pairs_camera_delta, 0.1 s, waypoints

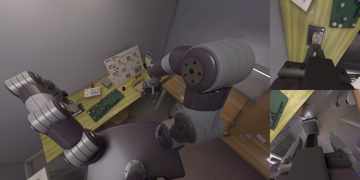R 96 31 644, 0 54 84, 99 -12 8, 94. L -550 98 797, -1 54 84, 62 66 -42, 15. Base. Camera 1674, 0 -54 -84

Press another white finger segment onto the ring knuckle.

R: position x=+1 y=+0 z=+0 rotation rx=+0.0 ry=-0.1 rz=+0.0 | L: position x=+3 y=+7 z=+10 rotation rx=+0.3 ry=+0.5 rz=-0.2 grip=-15 | base forward=+0 left=+0 turn_left=-0.1
